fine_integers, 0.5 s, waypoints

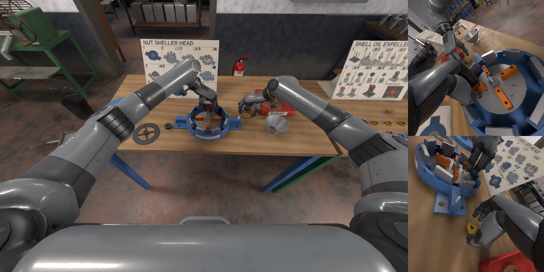R 651 -231 32, 0 0 -100, 54 84 0, 48, tips 17 15 123, 26 79 125, 6 79 125, -13 40 67. L 648 -21 59, -1 -3 -100, 6 100 -3, 6, tips 17 -36 123, 25 -58 124, 6 -58 124, -14 -43 56. Base. Head 0 54. Camera 122 0 552, 58 0 -81, 0 -100 0
65075,-23128,3195,-8795,-30143,-58,4758,1667,1464,12339,2644,7884,12503,560,7860,12488,-1311,4031,6675,64751,-2086,5932,-873,-31269,532,601,1697,-3565,12256,2453,-5835,12410,560,-5797,12413,-1356,-4289,5638,0,0,0,14,9482

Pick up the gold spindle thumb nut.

65057,-23168,1636,-8790,-30153,-65,894,1663,2709,12350,2539,6573,12424,560,6052,12405,-1329,4025,6613,64925,-2244,4875,-973,-31254,715,0,2062,-5879,11259,2354,-4452,11827,560,-4694,11902,-1341,-4247,5674,1,2,1,29,9470
